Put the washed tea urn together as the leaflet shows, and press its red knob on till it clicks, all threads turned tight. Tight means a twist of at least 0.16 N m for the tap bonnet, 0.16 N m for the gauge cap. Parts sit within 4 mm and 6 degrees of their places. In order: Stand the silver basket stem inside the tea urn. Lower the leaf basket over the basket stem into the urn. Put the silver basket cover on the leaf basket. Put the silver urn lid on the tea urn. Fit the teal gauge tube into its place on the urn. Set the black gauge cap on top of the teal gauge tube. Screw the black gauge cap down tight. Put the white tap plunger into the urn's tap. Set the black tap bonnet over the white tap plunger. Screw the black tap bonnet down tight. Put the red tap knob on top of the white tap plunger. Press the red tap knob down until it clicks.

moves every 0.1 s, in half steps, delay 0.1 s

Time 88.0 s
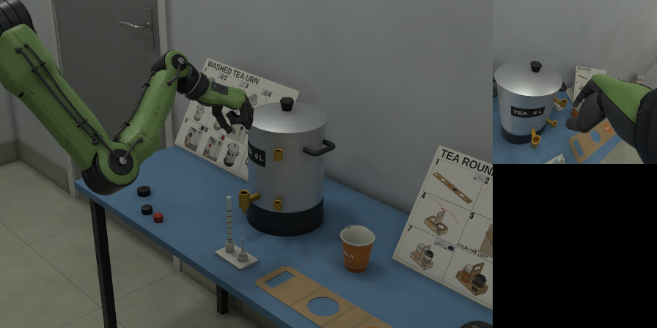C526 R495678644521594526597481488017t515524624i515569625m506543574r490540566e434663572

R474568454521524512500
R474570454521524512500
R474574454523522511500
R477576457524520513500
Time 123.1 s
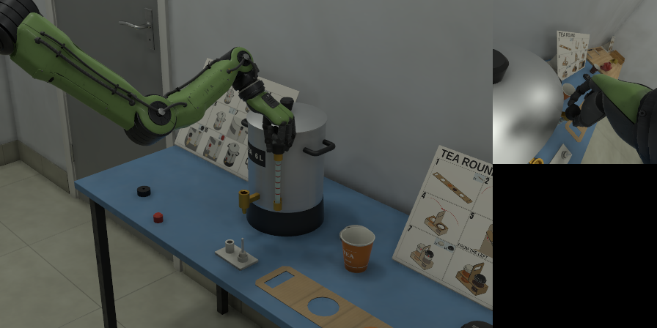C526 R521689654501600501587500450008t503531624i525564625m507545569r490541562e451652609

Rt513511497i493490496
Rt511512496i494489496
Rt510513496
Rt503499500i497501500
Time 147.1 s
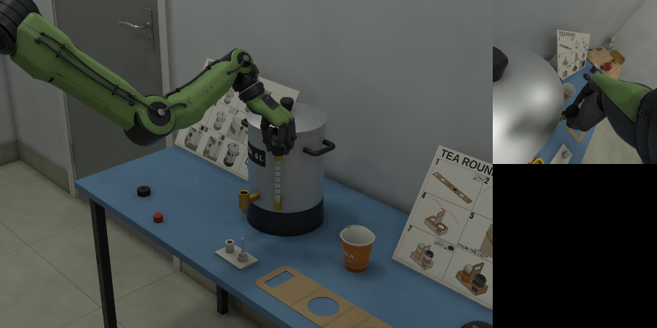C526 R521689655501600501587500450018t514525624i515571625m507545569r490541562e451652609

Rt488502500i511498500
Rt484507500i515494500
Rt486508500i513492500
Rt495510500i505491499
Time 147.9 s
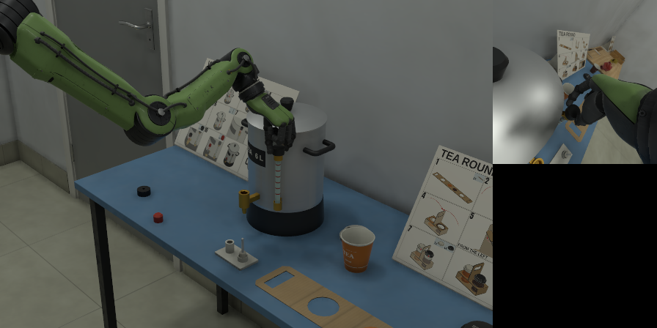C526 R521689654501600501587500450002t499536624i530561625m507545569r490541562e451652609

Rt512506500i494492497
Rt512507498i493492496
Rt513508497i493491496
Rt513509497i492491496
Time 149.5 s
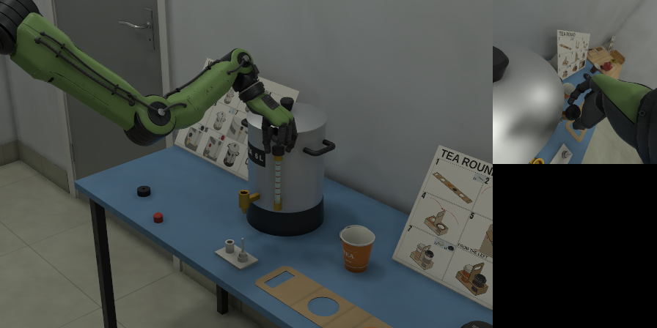C526 R521690655501600501587500450007t497532624i532563625m507545569r490541562e451652609

Rt509513499i494488497
Rt510512499i492488497
Rt511507500i494492498
hold
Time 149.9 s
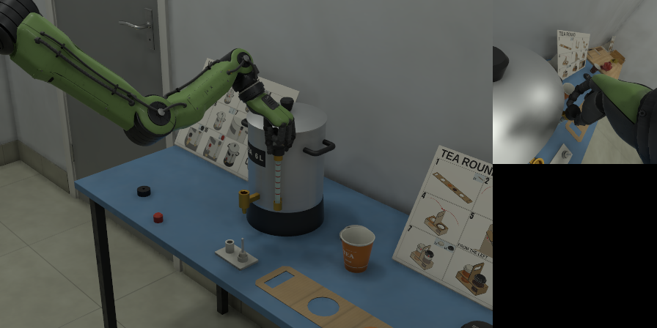C526 R521690655501600501587500450003t499536624i528561625m507545569r490541562e451652609

Rt512506499i494492497
Rt513507498i493492496
R499500498500500500500t515507498i493492497
Rt516508498i493492497
Rt516509498i493492497
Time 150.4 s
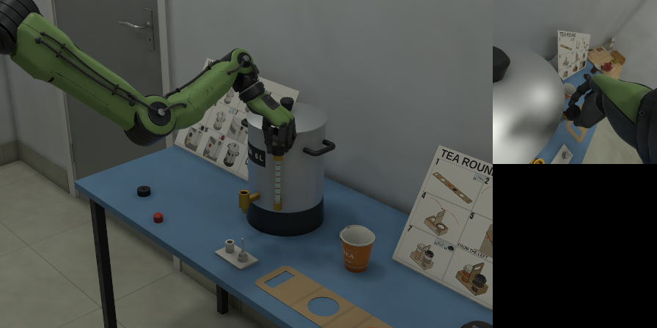C526 R521690655501600501587500451006t500533623i524563625m507545569r490541562e451652609

Rt517510498i494491497
Ri495490497
Rt511496501i497503500
R499498504t508493501i498506500
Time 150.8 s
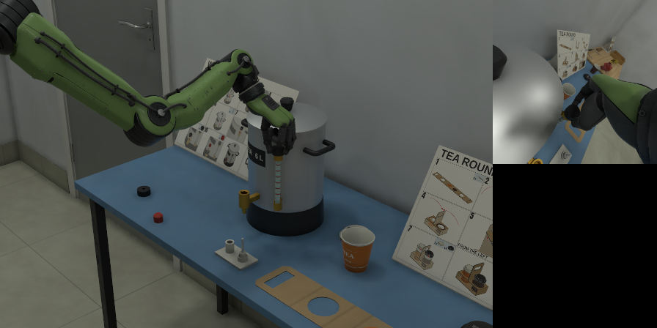C526 R521690654501600501587499451010t507531624i516566625m507545569r490541562e451652609

Rt505493500i501506500
Rt496498500i506503500
Rt488503500i513497500
Rt484508500i515493500
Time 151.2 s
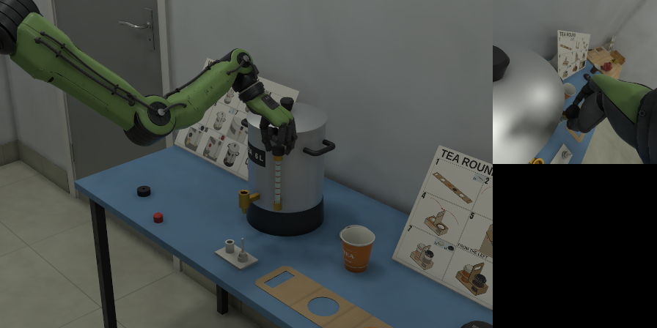C526 R521690655501600501587500451019t510524624i519572625m507545569r490541562e451652609

Rt488509500i511491500
Rt497510499i503491499
Rt507512499i496489498
Rt511513499i493487497
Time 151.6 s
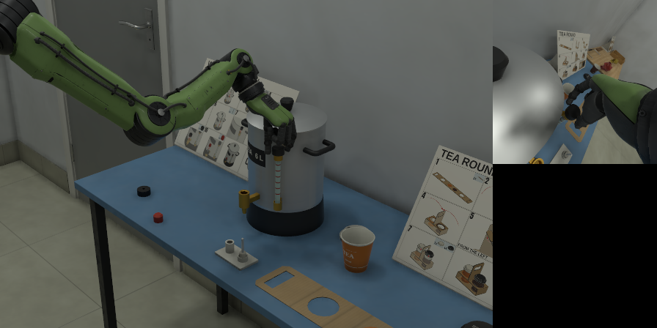C526 R521690655501600501587500450003t498535624i531561625m507545569r490541562e451652609

Rt512507500i494491497
hold
Rt512507499i494492496
Rt512507498i493492496
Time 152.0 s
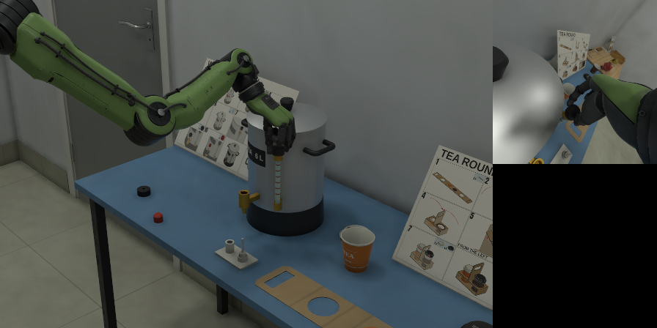C526 R521690654501600501587500451004t500534624i528562625m507545569r490541562e451652609

Rt514507498i493492497
Rt515508498i493492497
Rt515509498i493491497
Rt515510498i493491497
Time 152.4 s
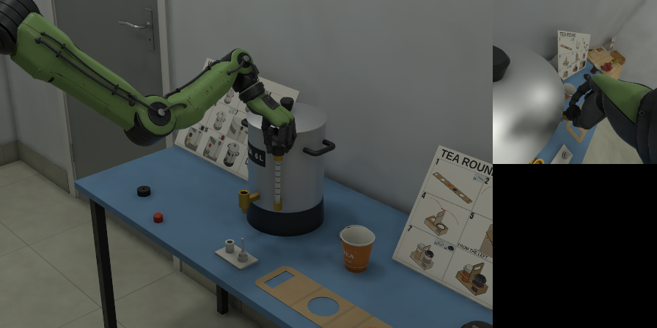C526 R521690655501600501587500451008t502532623i522565625m507545569r490541562e451652609

Rt516510498
Rt513509498i497491497
Rt510502499i498497498
Rt508495500i499505500
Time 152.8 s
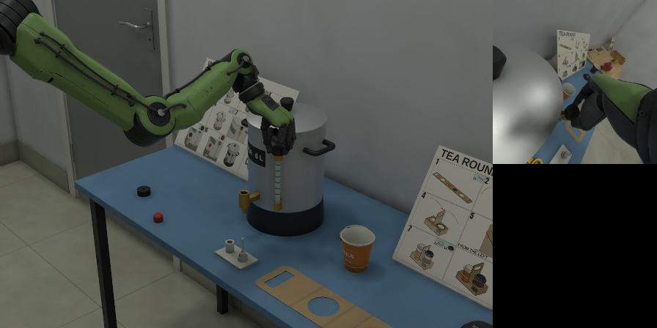C526 R521690654501600501587500451011t506530623i516566625m507545569r490541562e451652609

Rt508493501i499506500
hold
hold
Rt500499500
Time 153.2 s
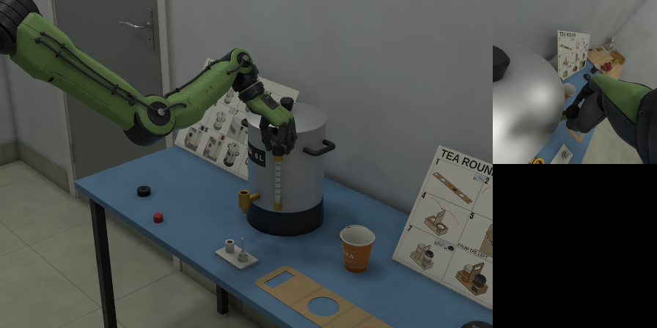C526 R521690655501600501587500451020t514524624i515572625m507545569r490541562e451652609

hold
Rm500500501
Rt501499500i500499500m500499504r500499503
Rr500499504
Rt501497500i500501500m500499504
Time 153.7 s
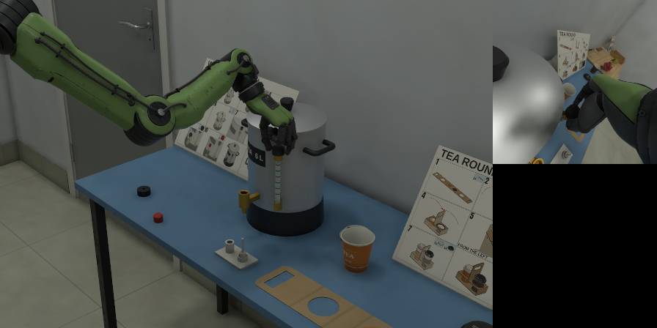C526 R521690655501600501587500450020t514523624i515572625m507545572r490541563e451652609

Rm500500501
Rm500499501
R500502500
hold
hold
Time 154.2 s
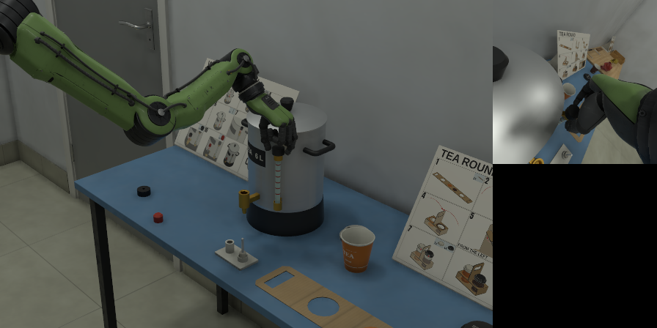C526 R521690654501600501587500450023t515521624i515573625m507543574r490540566e451652609

R498502501
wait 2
R500500500
hold
R500502500
hold
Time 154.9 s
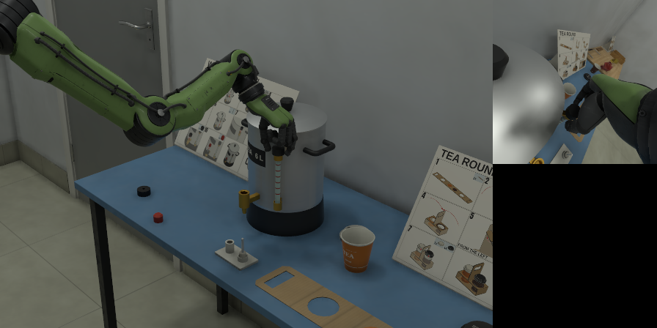C526 R521690654501600501587500451023t515521624i515573625m507543574r490540566e451652609

hold
R500502500
hold
hold
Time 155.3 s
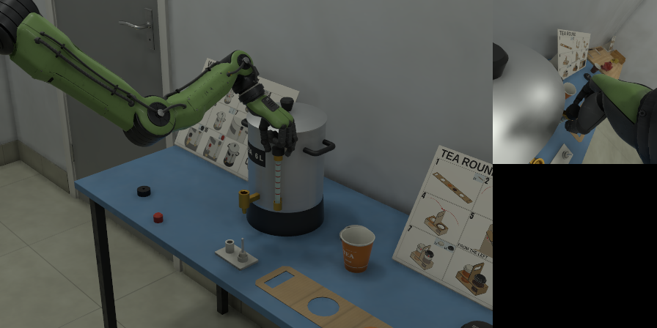C526 R521691654501600501587500451023t515521624i515573625m507543574r490540566e451652609

hold
R498498501
R498496501
R500496500
R500496500
R500496500
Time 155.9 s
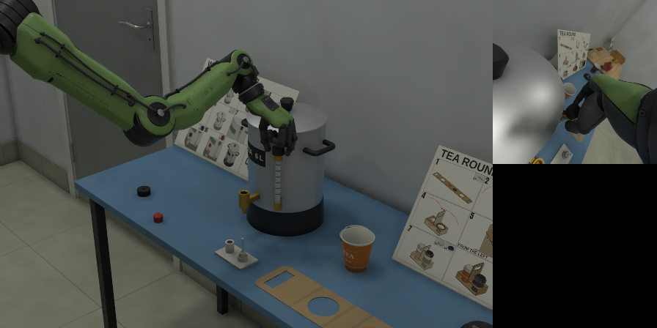C526 R521690654501600501587500450023t515521624i515573625m507543574r490540566e451652609

R500494500
hold
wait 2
Rt500505500i500497500
hold
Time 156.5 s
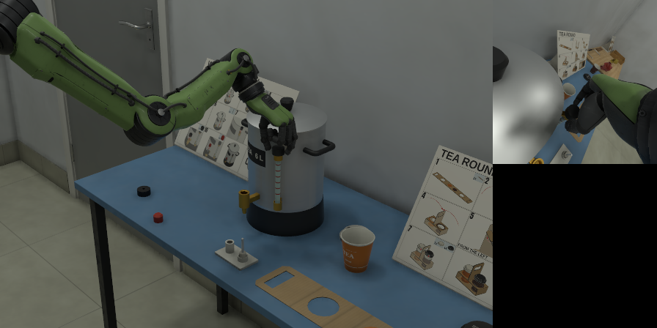C526 R521689654501600501587500450022t515521624i515573625m507543574r490540566e451652609

Rt500505500i500497500
Rt500504500i500497500
Rt500504500i500497500
hold
Rt500499500i500499500
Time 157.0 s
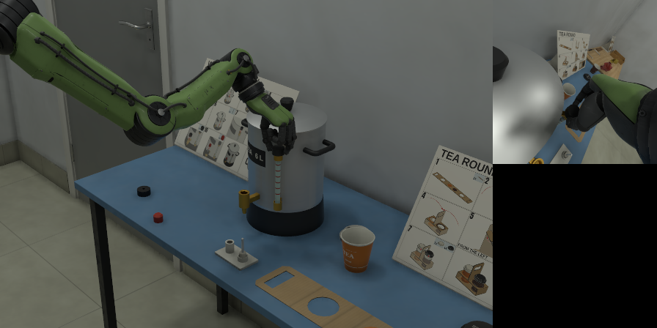C526 R521689654501600501587500450014t515527624i515569625m507543574r490540566e451652609

Rt500504499i500497500m500500499
Rt501509498i501492499m500500497r500500497
Rt501513496i501488497
Rt501512497m500500497r500500497
Rt501513497i501488497m500500497r500500497
Rm500500497
Rm500500497r500500497
